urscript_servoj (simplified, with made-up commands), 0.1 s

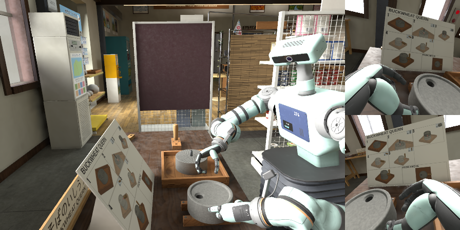R joints 74 20 -55 99 39 -78 145, 562 153 105, 16 80 -57, 96 -25 -8, 36, tips 13 10 104, 18 68 105, 4 48 98. L joints 31 56 10 87 117 -79 48, 582 354 104, 1 -82 -57, -99 -7 8, 27, tips 12 -10 104, 18 -69 105, 4 -30 61. Torso joints 147. Base. Camera 784 857 517, -13 -96 -26, -99 14 -2
right: servoj([1.2929, 0.3421, -0.9672, 1.7277, 0.6814, -1.3620, 2.5288])
right: rq_move(142)
right: set_thumb([0.013, 0.010, 0.104])
right: set_index([0.018, 0.068, 0.105])
right: set_middle([0.004, 0.048, 0.098])
left: servoj([0.5419, 0.9721, 0.1742, 1.5242, 2.0334, -1.3844, 0.8451])
left: rq_move(170)
left: set_thumb([0.012, -0.010, 0.104])
left: set_index([0.018, -0.069, 0.105])
left: set_middle([0.004, -0.030, 0.061])
set_torso([0.147])
set_base([0.000, 0.000, 0.0000])

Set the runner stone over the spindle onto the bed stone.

right: servoj([1.2859, 0.3343, -0.9741, 1.7134, 0.6627, -1.3460, 2.5248])
right: rq_move(149)
right: set_index([0.018, 0.069, 0.106])
right: set_middle([0.004, 0.043, 0.095])
left: servoj([0.5370, 0.9608, 0.1713, 1.5230, 2.0238, -1.3770, 0.8347])
set_base([0.000, 0.000, -0.0001])
